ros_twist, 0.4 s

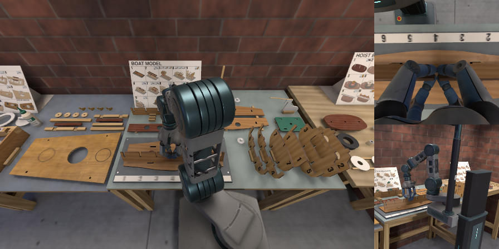R 336 232 41, -29 0 -96, 68 70 -21, 8, tips 0 -13 156, 14 0 156, 0 14 157, -14 0 156. Base. Head 0 52. Camera 16 163 666, 62 0 -78, 0 -100 0

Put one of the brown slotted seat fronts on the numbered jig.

twist: {linear: {x: -0.001, y: -0.004, z: -0.018}, angular: {x: 0.02, y: 0.00, z: 0.00}}
gripper: {position: 0.000}
thumb: {thumb_x: 0.000, thumb_y: 0.000, thumb_z: 0.000}
index: {index_x: 0.000, index_y: 0.000, index_z: 0.000}
middle: {middle_x: 0.000, middle_y: 0.000, middle_z: 0.000}
ring: {ring_x: 0.000, ring_y: 0.000, ring_z: 0.000}
cmd_vel: {linear: {x: 0.000, y: 0.000}, angular: {z: 0.000}}
head: {pan: 0.00, tilt: 0.00}
